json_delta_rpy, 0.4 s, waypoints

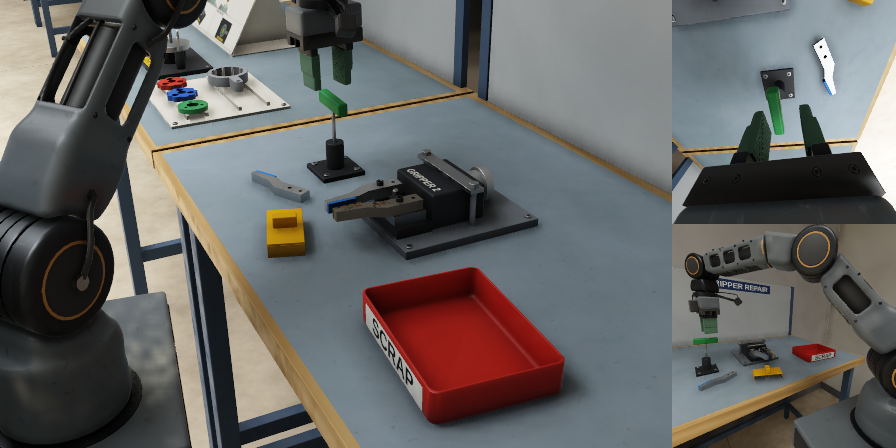R 452 383 158, 1 -3 -100, -97 -23 0, 38. Base. Camera 177 -724 509, 22 86 -46, 96 -26 -3

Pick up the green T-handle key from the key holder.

{"arm": {"position": {"x": 10.8, "y": 15.3, "z": -7.9}, "rotation": {"roll": 2.1, "pitch": 0.1, "yaw": -6.0}}}
